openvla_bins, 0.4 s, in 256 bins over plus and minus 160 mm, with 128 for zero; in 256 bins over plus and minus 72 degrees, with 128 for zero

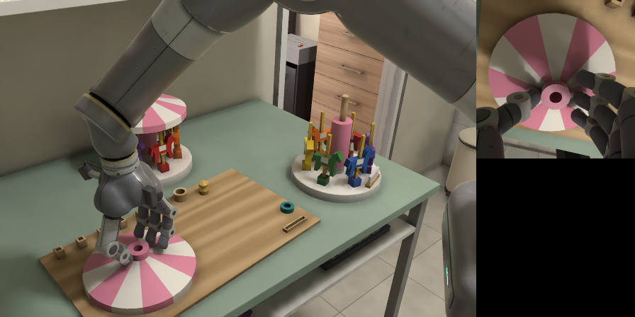R -186 160 839, 3 84 54, 54 -47 70, 43, tips 0 -32 175, 30 34 177, 0 34 178, -30 34 177. Base. Camera 635, 1 -87 -50

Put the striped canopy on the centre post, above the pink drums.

128 129 129 128 128 128 79 128 131 127 128 128 128 128 124 128 128 128 128 128 128 128
